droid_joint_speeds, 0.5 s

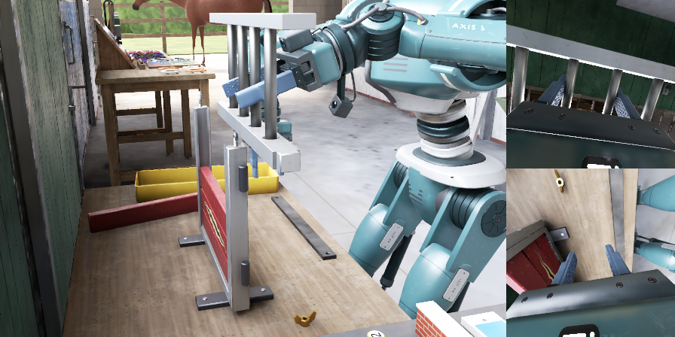R joints 82 39 -102 120 76 -74 -7, 358 -108 166, 0 7 -100, -100 1 0, 54. L joints 92 86 -86 120 43 -42 55, 545 382 443, 94 -2 -34, 2 100 1, 80. Torso joints 406. Base. Camera 705 1036 552, -25 -92 -30, -96 27 -1

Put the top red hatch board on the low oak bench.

[0.19, -0.07, 0.26, -0.27, 0.40, -0.15, -0.27, 0.51, -0.03, 0.10, 0.02, -0.16, 0.24, 0.19, -0.30, 0.64, 0.000, 0.000, 0.000, 0.000]
